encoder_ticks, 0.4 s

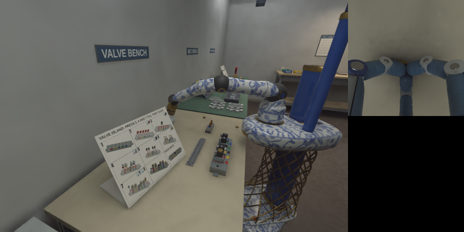R joints -3 76 -44 61 57 50 33, 682 -199 9, 20 -6 -98, 20 -97 11, 3, tips 0 -9 132, 9 5 133, -8 5 132. Torso joints 594. Base. Camera 758 841 565, -12 -92 -38, -99 12 1
2016,2910,1543,2741,2696,2618,2420,3,0,-9,132,9,5,133,-8,5,132,594,0,0,2048

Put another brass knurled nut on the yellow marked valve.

2001,2886,1547,2789,2696,2605,2402,7,0,-12,134,9,5,133,-11,6,134,594,0,0,2048
